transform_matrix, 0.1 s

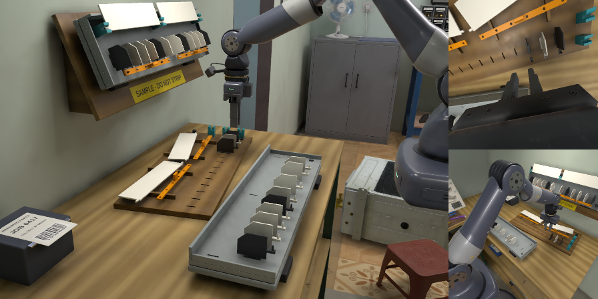R 616 -33 121, -1 1 -100, 10 -100 -1, 23. Base. Camera 265 1096 467, 30 -89 -34, -94 -33 2
matrix: 0.995 0.098 -0.009 0.616 0.098 -0.995 0.007 -0.033 -0.008 -0.008 -1.000 0.121; gripper: 0.023
base: 0.000 0.000 0.000

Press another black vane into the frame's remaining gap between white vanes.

matrix: 0.994 0.112 -0.008 0.646 0.112 -0.994 0.000 -0.052 -0.008 -0.001 -1.000 0.100
